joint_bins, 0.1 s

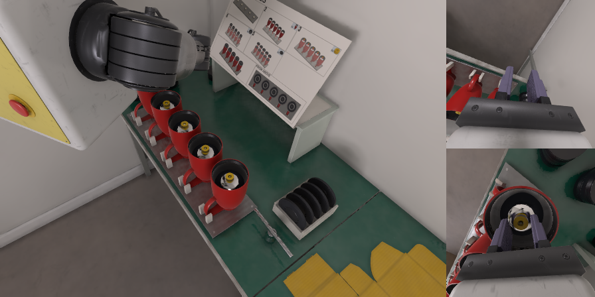R joints 58 -10 -97 48 78 -57 -45, 487 167 961, -7 27 -96, 97 25 0, 36. L joints 48 76 -116 136 27 -59 69, 169 330 1000, 0 0 -100, 23 97 0, 28. Torso joints 593. Base. Camera -267 -502 1691, 58 25 -78, 40 -92 0

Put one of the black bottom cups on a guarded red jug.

132 130 127 135 129 126 133 98 128 128 128 128 128 128 128 76 128 128 128 128
